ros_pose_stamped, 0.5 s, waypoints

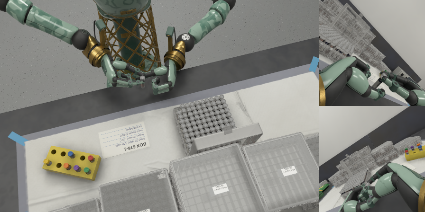R 499 -31 81, 34 92 -21, 94 -35 0, 1, tips 13 29 104, 13 49 105, 5 37 53. L 516 -27 55, 17 -98 0, -98 -17 0, 12, tips 13 -8 105, 17 -32 57, 5 -32 57. Camera 891 -72 705, -43 10 -90, 26 97 -2
right_pose: {position: {x: 0.4985, y: -0.0312, z: 0.0812}, orientation: {x: -0.638, y: -0.447, z: -0.516, w: 0.357}}
right_gripper: {position: 0.0011}
right_thumb: {thumb_x: 0.0125, thumb_y: 0.0294, thumb_z: 0.1042}
right_index: {index_x: 0.0132, index_y: 0.0490, index_z: 0.1053}
right_middle: {middle_x: 0.0051, middle_y: 0.0373, middle_z: 0.0527}
left_pose: {position: {x: 0.5157, y: -0.0268, z: 0.0552}, orientation: {x: 0.542, y: -0.456, z: 0.541, w: 0.453}}
left_gripper: {position: 0.0115}
left_thumb: {thumb_x: 0.0130, thumb_y: -0.0080, thumb_z: 0.1047}
left_index: {index_x: 0.0170, index_y: -0.0323, index_z: 0.0565}
left_middle: {middle_x: 0.0046, middle_y: -0.0319, middle_z: 0.0566}

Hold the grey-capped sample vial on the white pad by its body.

right_pose: {position: {x: 0.4925, y: -0.0070, z: 0.0815}, orientation: {x: -0.638, y: -0.447, z: -0.515, w: 0.357}}
right_gripper: {position: 0.0000}
right_thumb: {thumb_x: 0.0143, thumb_y: 0.0424, thumb_z: 0.1000}
right_index: {index_x: 0.0151, index_y: 0.0362, index_z: 0.1006}
right_middle: {middle_x: 0.0050, middle_y: 0.0373, middle_z: 0.0540}
left_pose: {position: {x: 0.5159, y: -0.0266, z: 0.0550}, orientation: {x: 0.542, y: -0.456, z: 0.541, w: 0.453}}
left_gripper: {position: 0.0114}
left_thumb: {thumb_x: 0.0129, thumb_y: -0.0079, thumb_z: 0.1047}
left_index: {index_x: 0.0169, index_y: -0.0323, index_z: 0.0564}
left_middle: {middle_x: 0.0046, middle_y: -0.0319, middle_z: 0.0565}
